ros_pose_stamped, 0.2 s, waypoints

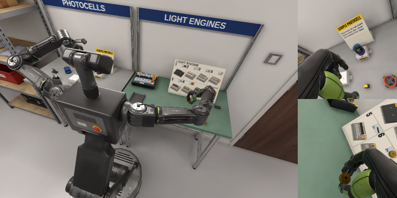R 508 -505 62, 1 0 -100, 74 67 1, 20, tips 15 29 124, 23 64 125, 6 64 124, -10 41 59, -21 40 53. L 380 331 334, -1 0 -100, -95 -32 1, 36, tips 15 -12 124, 15 -82 125, 6 -43 74, -10 -40 66, -22 -39 59. Base. Camera -374 -373 870, 69 17 -70, 29 -96 5
right_pose: {position: {x: 0.5077, y: -0.5045, z: 0.0623}, orientation: {x: 0.405, y: 0.914, z: 0.003, w: 0.003}}
right_gripper: {position: 0.0202}
right_thumb: {thumb_x: 0.0153, thumb_y: 0.0286, thumb_z: 0.1242}
right_index: {index_x: 0.0233, index_y: 0.0636, index_z: 0.1251}
right_middle: {middle_x: 0.0062, middle_y: 0.0640, middle_z: 0.1244}
right_ring: {ring_x: -0.0098, ring_y: 0.0409, ring_z: 0.0588}
right_little: {little_x: -0.0213, little_y: 0.0399, little_z: 0.0532}
left_pose: {position: {x: 0.3799, y: 0.3307, z: 0.3338}, orientation: {x: 0.812, y: -0.584, z: -0.002, w: 0.003}}
left_gripper: {position: 0.0359}
left_thumb: {thumb_x: 0.0147, thumb_y: -0.0116, thumb_z: 0.1243}
left_index: {index_x: 0.0149, index_y: -0.0816, index_z: 0.1255}
left_middle: {middle_x: 0.0062, middle_y: -0.0435, middle_z: 0.0740}
left_ring: {ring_x: -0.0099, ring_y: -0.0398, ring_z: 0.0658}
left_little: {little_x: -0.0215, little_y: -0.0388, little_z: 0.0595}
base: {forward: 0.0000, left: 0.0000, turn_left: 0.000}

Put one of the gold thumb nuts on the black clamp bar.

right_pose: {position: {x: 0.4982, y: -0.4897, z: 0.1150}, orientation: {x: 0.406, y: 0.914, z: -0.003, w: -0.001}}
right_gripper: {position: 0.0051}
right_thumb: {thumb_x: 0.0153, thumb_y: 0.0379, thumb_z: 0.1221}
right_index: {index_x: 0.0227, index_y: 0.0588, index_z: 0.1243}
right_middle: {middle_x: 0.0062, middle_y: 0.0605, middle_z: 0.1230}
right_ring: {ring_x: -0.0099, ring_y: 0.0418, ring_z: 0.0572}
right_little: {little_x: -0.0213, little_y: 0.0410, little_z: 0.0510}
left_pose: {position: {x: 0.3796, y: 0.3312, z: 0.3338}, orientation: {x: 0.812, y: -0.584, z: 0.000, w: 0.003}}
left_gripper: {position: 0.0361}
left_index: {index_x: 0.0150, index_y: -0.0814, index_z: 0.1255}
left_middle: {middle_x: 0.0062, middle_y: -0.0439, middle_z: 0.0742}
left_ring: {ring_x: -0.0099, ring_y: -0.0398, ring_z: 0.0657}
left_little: {little_x: -0.0213, little_y: -0.0388, little_z: 0.0596}
